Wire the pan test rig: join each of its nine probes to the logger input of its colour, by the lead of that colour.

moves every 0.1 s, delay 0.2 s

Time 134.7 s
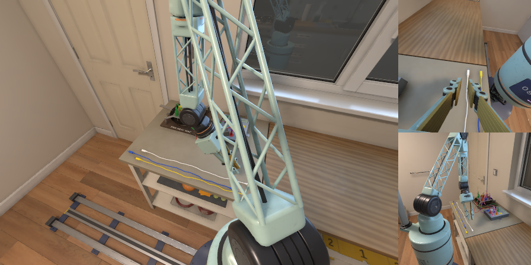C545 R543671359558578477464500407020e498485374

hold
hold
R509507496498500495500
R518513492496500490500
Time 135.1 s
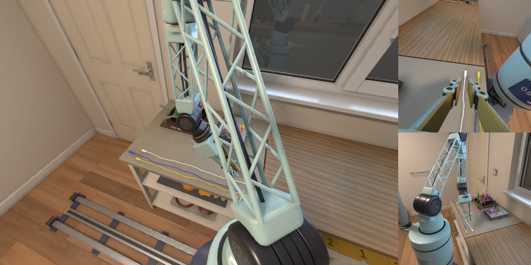C545 R543672358560577477464500407020e493489376

R524518490494500487500
R527518488494500486500
R523517491496500488500
R515514494498499492500
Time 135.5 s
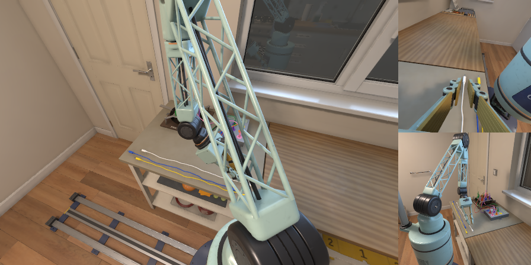C545 R551677354570566472463499407020e488501386

R510512495499499496500
R507513497
R504508498
R501503499
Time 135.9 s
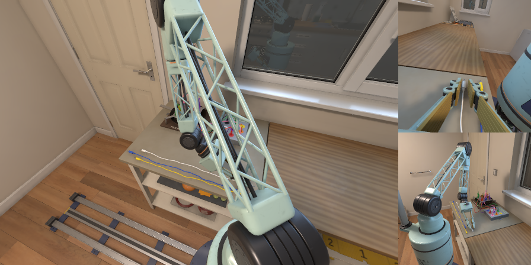C545 R557684351576557470463500407020e484518397

hold
R500500500500500500480
R500500500
hold
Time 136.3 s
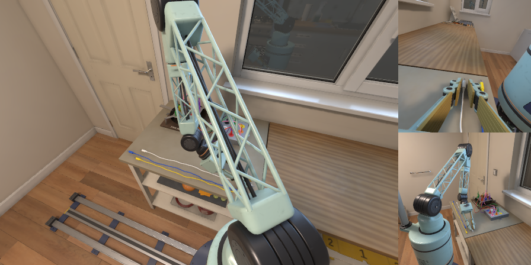C545 R558685351576557470464500407020e484521399

hold
hold
hold
hold
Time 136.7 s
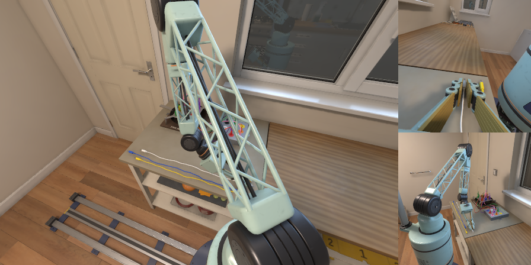C545 R558685351576557470463500407010e484521399

hold
R503489506501500503500
R505477512502500505500
R507470517503501508500
R506469520503500508500
R506467522502500508500
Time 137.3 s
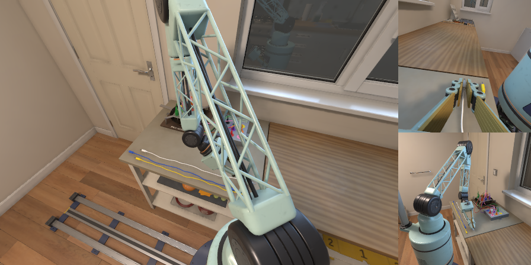C545 R559680354574560471463500407010e490513396

R501469529502501509500
R497471534501502510500
R492473541500502513500
R487474548500502515500
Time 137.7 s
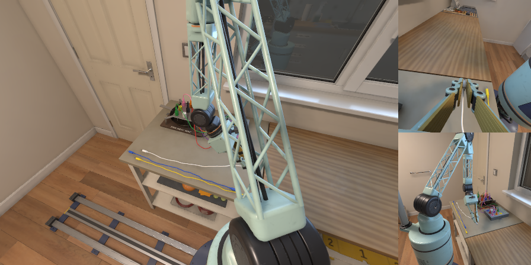C545 R561667364564572472462498407010e509488381

R484476554501502518500
R483478556502503520500
R485481556504503523500
R487484557507502525500
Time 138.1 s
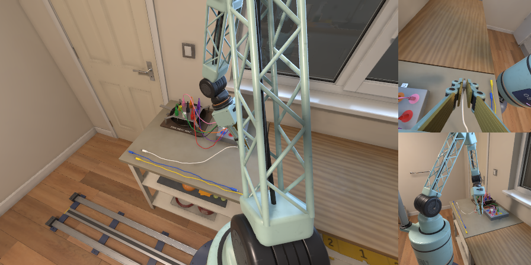C545 R556655384545584470461489409010e524474367

R489488555510502526500
R492493549513502526500
R495497543514502525500
R496500537515502523500
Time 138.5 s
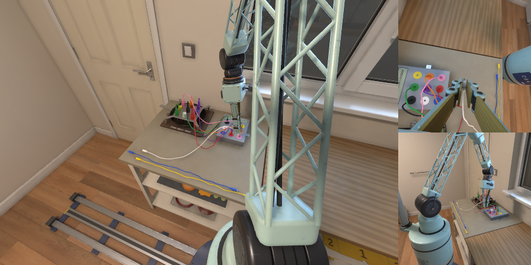C545 R550647407513596475462482409010e539469361

R497502533514503522500
R498503530514503521500
R499505530514502520500
R498508529513502520500
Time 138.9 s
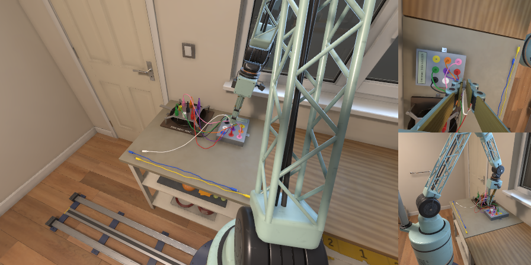C545 R548646424481598493465487407010e553469360

R498512528512502519500
R499519524511502516500
R499526517509502512500
R499532509505502507500
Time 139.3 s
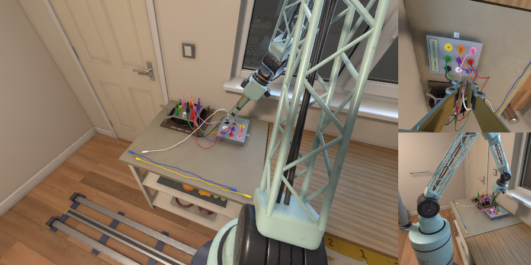C545 R548649436456589510466494406010e567475365

R498533503502501504500
R498530501501501501500
R499524500
R499513499
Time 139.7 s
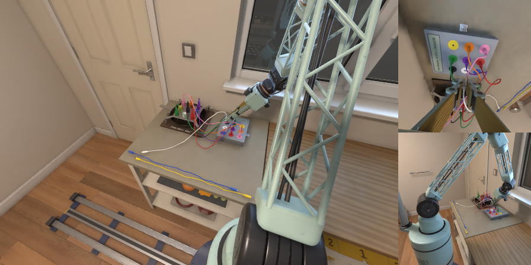C545 R548661441445582517465497406010e576486376

hold
hold
R500501500
hold
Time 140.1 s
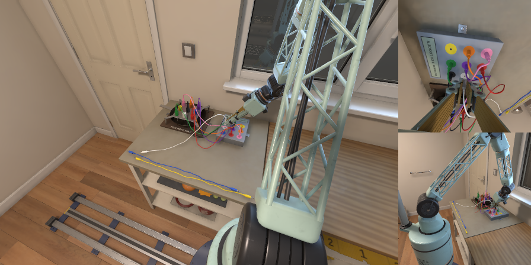C545 R548667441446582518464497407010e578490380

hold
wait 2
R501504501
R501507501
R500507501
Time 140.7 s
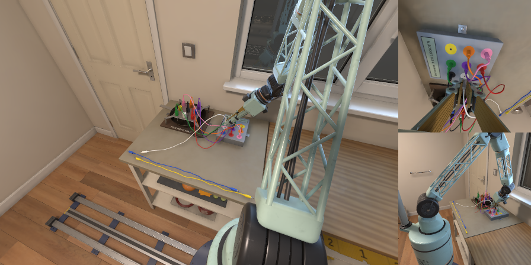C545 R548667441446582518464497407010e577490380

R500505500
R500505500
R500506500
R500508500
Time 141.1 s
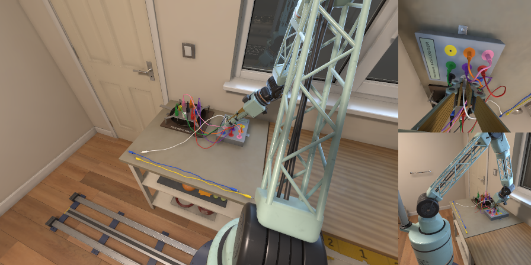C545 R548670441446582518464497407010e578492382

R500509500
R500511500
R500511500
R500513500
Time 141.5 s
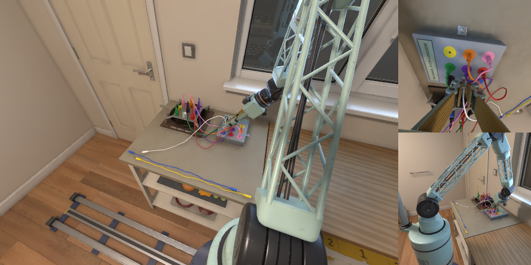C545 R548672441445582518464497407010e579494383

R499513500
R499511500
R499510501
R499505501
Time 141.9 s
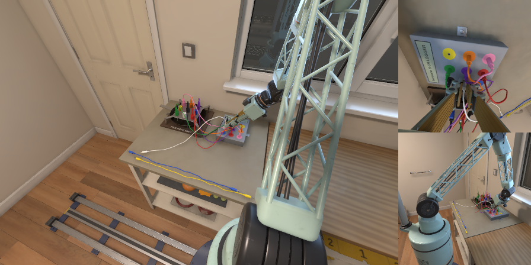C545 R548674441444581519464497407010e580495385

R498500501
R498499501
hold
hold
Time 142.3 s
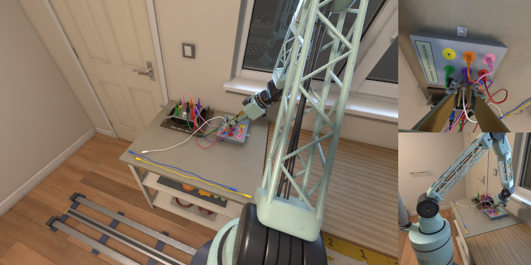C545 R548673441446582518464497407010e579495384

R500500501500500501510
hold
hold
R500500500
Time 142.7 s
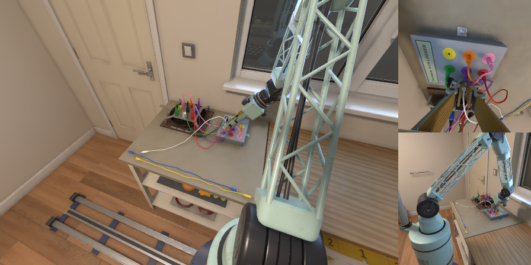C545 R548673441446583518464497407010e579494384

R500498499
R502488499
R505475498
R506460496499501501500
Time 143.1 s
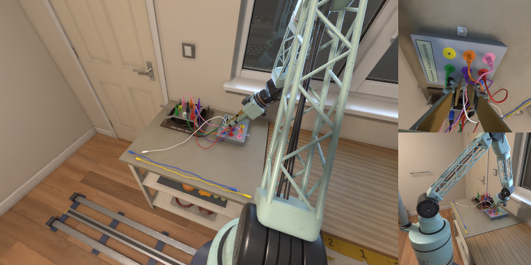C545 R548673441446582518464497407021e579494384

R502451494497504502500
R487454491490511503500
R470464488483518505500
R457476487479522506500
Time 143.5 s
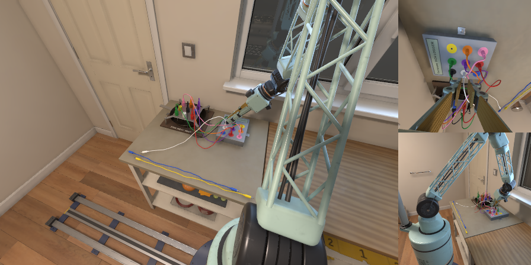C545 R550658439446582518461495408021e577483373

R454483485478524506500
R452487485478525506500
R453488485478525507500
R452491485478525506500
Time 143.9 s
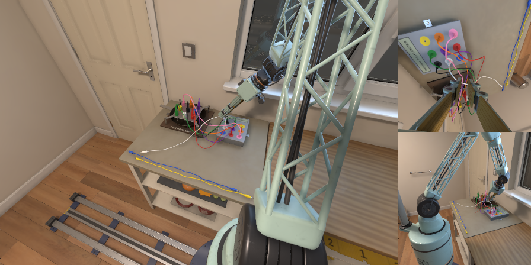C545 R534645434445583513436469430021e565474365

R451495485477525506500
R450501484477525505500
R452506485476525505500
R451510484476525505500
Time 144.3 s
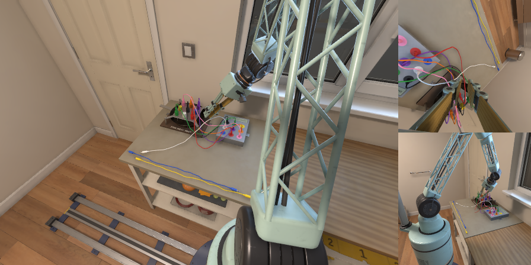C545 R513641427444582508419447473021e553470362

R451514485476525504500
R451517484476525503500
R451520484477525502500
R451523484477525502500
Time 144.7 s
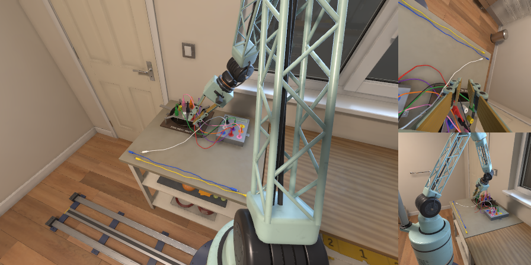C545 R492645420442581501421443524021e541472366

R451526484476525502500
R452528485476525501500
R452530485476525500500
R453530485477524500500
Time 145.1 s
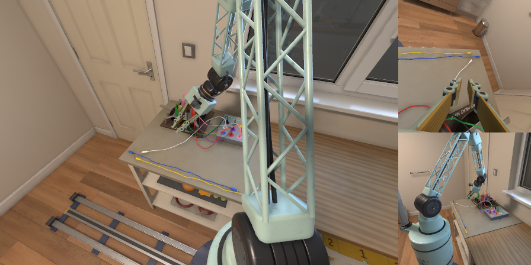C545 R471655414440580495440459569021e527478373

R456529487479522500500
R466524490483518500500
R477517493488512500500
R489508496494506501500
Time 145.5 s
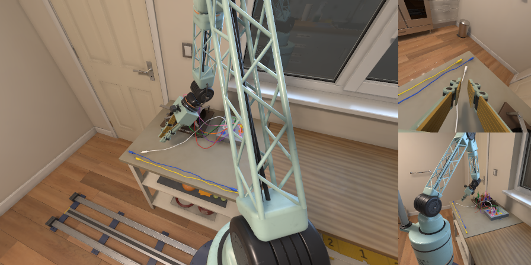C545 R451668407438578489469489595020e511489382

R496503499499502501500
hold
hold
R491506498499500505500
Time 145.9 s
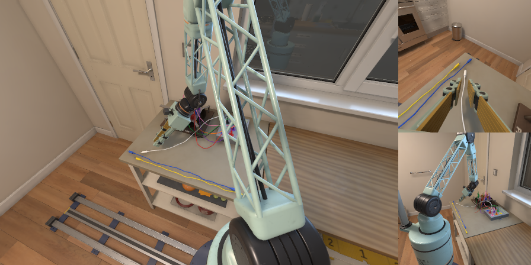C545 R444672405437577487481501598020e506494385

R480513496498500511500
R471519495497500515500
R470519494497500516500
R476517496498500513500
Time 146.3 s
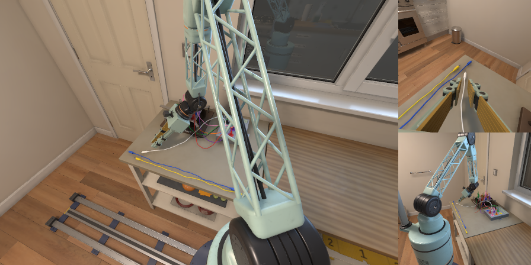C545 R440675404432572486480500598021e505499390

R485515498499500509500
R490512498
R493512499
R496507499500500501500
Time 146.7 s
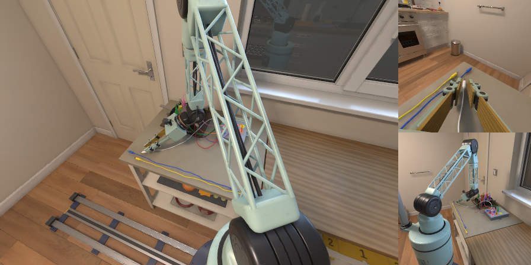C545 R430682403421559483480500598021e501515401

hold
hold
R500500500500500500479
hold
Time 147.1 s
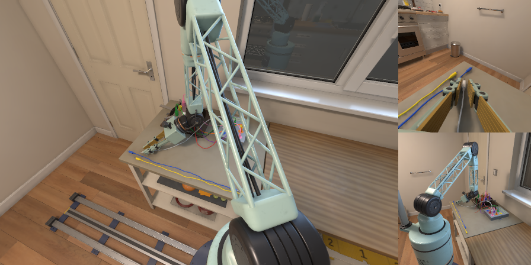C545 R428685402420557483480500598021e500519404

hold
hold
hold
hold
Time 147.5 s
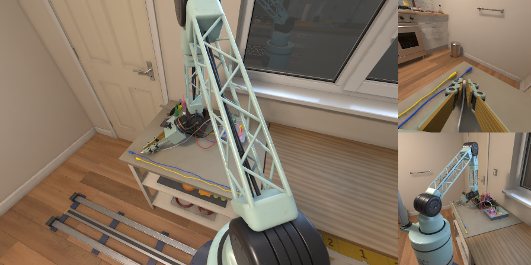C545 R428685402420557483480500598011e500520404

R500487500499501496500
R500473502498502491500
R504463506497501486500
R509461512497501484500
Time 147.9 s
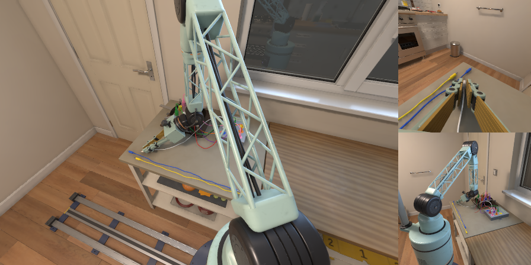C545 R428682402421559483481502598010e500517402

R516458520496501484500
R523457528497502485500
R528458534497502485500
R530458536498502485500
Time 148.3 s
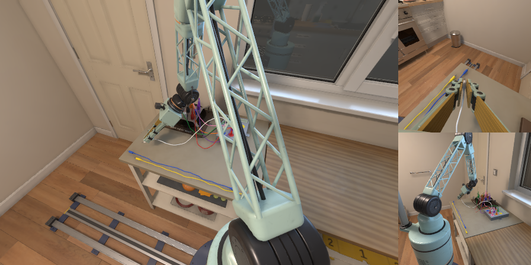C545 R433665409436574482485511598010e501494385

R530460537498503484500
R530463536498504483500
R528468536498504481500
R527472536498504478500
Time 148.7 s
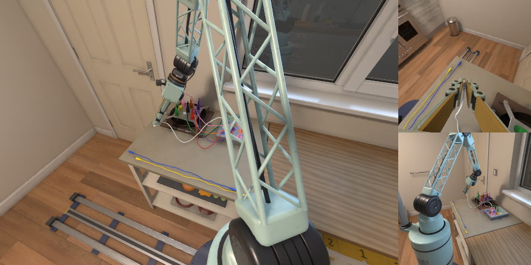C545 R446647424452586481492518598010e507481373

R526477536498505475500
R525482536499506473500
R524488536500506470500
R523495536500507466500
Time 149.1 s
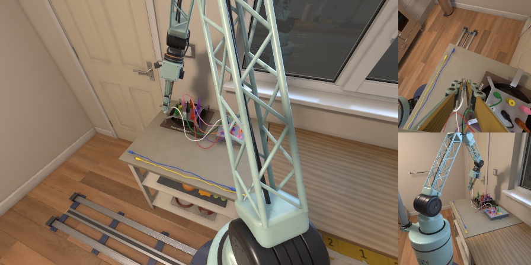C545 R458635439479596479505522597010e506479370

R522501537502508463500
R520507535503507462500
R518511531504506465500
R514519525505504472500
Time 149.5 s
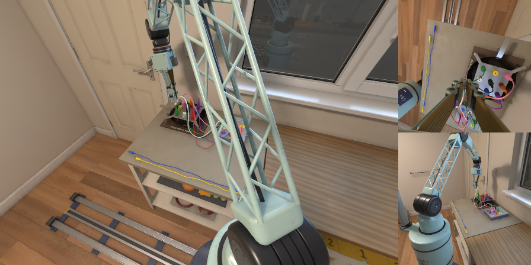C545 R468633454521595478526516595010e493490377

R511526517504502479500
R507532510503501488500
R503534504502500494500
R501531500
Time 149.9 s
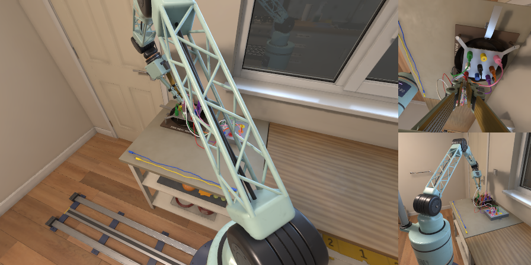C545 R473641463552583479536501593010e478511389

R500524500
R500512500
hold
R500500500
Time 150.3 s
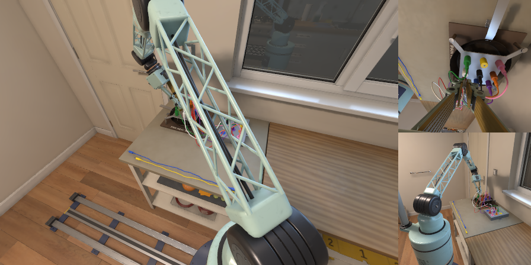C545 R473653464555581480536499593010e473519393

hold
hold
hold
hold
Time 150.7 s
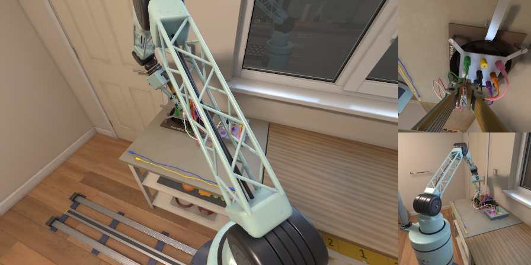C545 R473653464554582481536499593010e474519393

hold
R500503500
R500505500
R500506500
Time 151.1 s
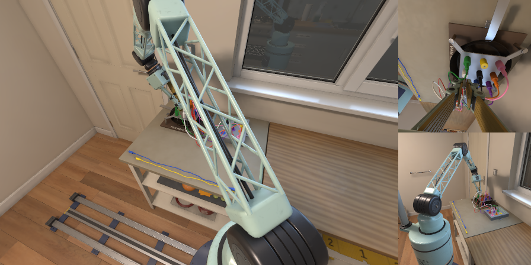C545 R473653464554582481536499593010e474519393

R500505500
R500505500
R500505500
R500506500
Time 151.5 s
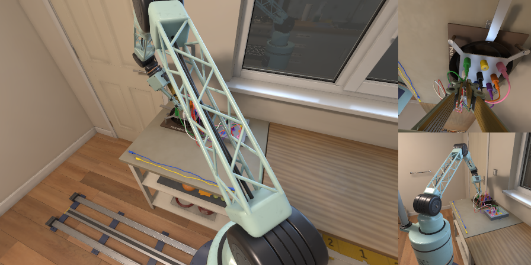C545 R473656464554582480536499593010e473521394

R500509500
R500511500
R500511500
R500513500
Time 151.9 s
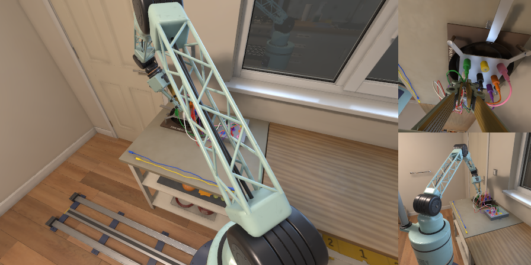C545 R473658464555582481536499593010e473522394

R500514500
R500513500
R501509500
R501504500
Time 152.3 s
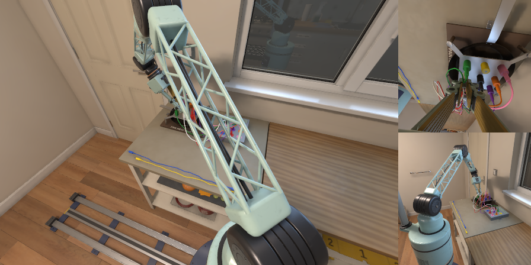C545 R473659464555581480536498593010e472524395

R501500500
R501499500
hold
R500499500
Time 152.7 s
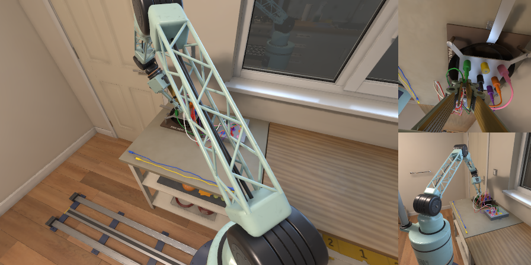C545 R473659464554582481535498594010e473522395

hold
R500499500500500499510
hold
hold
R500500500499500500500
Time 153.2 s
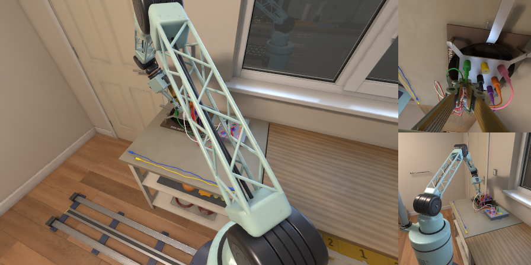C545 R473659464554582481536498593012e473522394

R499498500
R497487501
R494473502
R489457499501500503500
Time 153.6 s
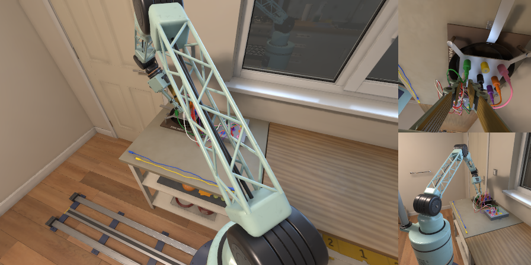C545 R473658464554582480535499593021e473522394

R483450494501501507500
R480462482502502514500
R479483472503502520500
R479492465503502524500
